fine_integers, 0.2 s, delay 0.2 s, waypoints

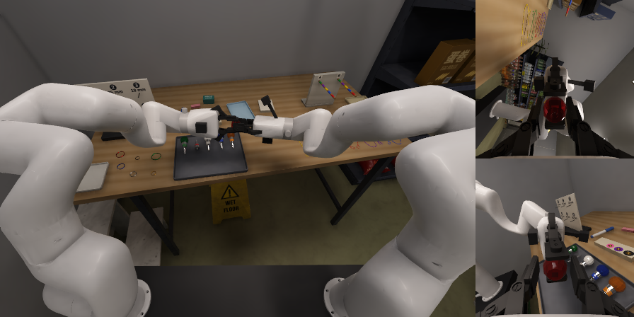R 546 -14 179, 17 98 -3, 92 -17 -34, 47. L 552 19 177, -4 -100 -2, 34 -3 94, 33. Camera -24 0 644, 66 0 -75, -1 -100 0
54627,-1392,17909,-14834,-8592,-10655,4710,55245,1935,17731,15771,2485,-3034,3285

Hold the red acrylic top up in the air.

54618,-1443,17894,-14875,-8518,-10612,708,55322,1948,17797,15770,2487,-3034,0
